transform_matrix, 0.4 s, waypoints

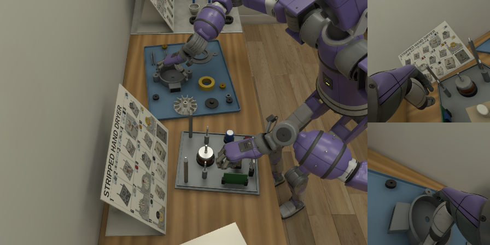R 483 -438 23, 0 0 -100, 70 -72 1, 96, tips 15 -19 118, 21 115 118, 4 116 119, -12 112 119. L 548 121 133, 24 -9 -97, -91 33 -26, 12, tips 15 -33 124, 23 -60 125, 6 -60 126, -10 -40 66. Base. Camera 905 560 1027, -27 -57 -78, -90 44 -1
right matrix: 0.717 0.697 0.003 0.483 0.697 -0.717 -0.004 -0.438 -0.001 0.006 -1.000 0.023; gripper: 0.096; thumb: 0.015 -0.019 0.118; index: 0.021 0.115 0.118; middle: 0.004 0.116 0.119; ring: -0.012 0.112 0.119
left matrix: -0.339 -0.909 0.242 0.548 -0.941 0.326 -0.092 0.121 0.005 -0.259 -0.966 0.133; gripper: 0.012; thumb: 0.015 -0.033 0.124; index: 0.023 -0.060 0.125; middle: 0.006 -0.060 0.126; ring: -0.010 -0.040 0.066
base: 0.000 0.000 0.000

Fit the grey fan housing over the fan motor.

right matrix: 0.620 0.785 0.001 0.490 0.785 -0.620 -0.002 -0.395 -0.001 0.002 -1.000 0.086; thumb: 0.016 -0.006 0.123; index: 0.020 0.104 0.123; middle: 0.004 0.110 0.122; ring: -0.013 0.110 0.120
left index: 0.023 -0.061 0.126; middle: 0.006 -0.059 0.125
